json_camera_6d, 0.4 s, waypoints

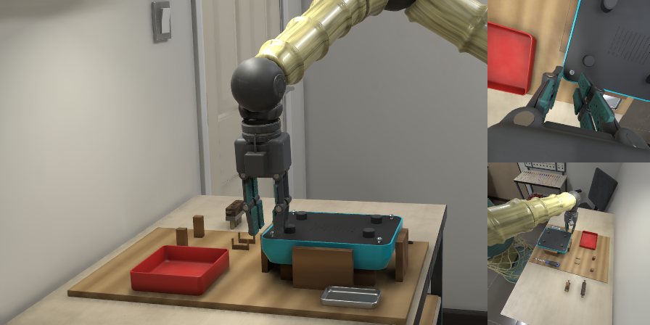R 41 97 1321, 8 96 28, 94 2 -33, 30. Base. Camera 1339, -4 -98 -20
{"arm": {"position": [0.041, 0.097, 1.321], "rotation": [0.321, -0.294, 0.900, 0.944, 0.022, -0.329], "gripper": 0.030}, "base": [0.000, 0.000, 0.000]}

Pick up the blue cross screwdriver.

{"arm": {"position": [0.081, 0.063, 1.388], "rotation": [0.659, -0.247, 0.711, 0.747, 0.101, -0.657], "gripper": 0.046}, "base": [0.001, 0.000, 0.000]}
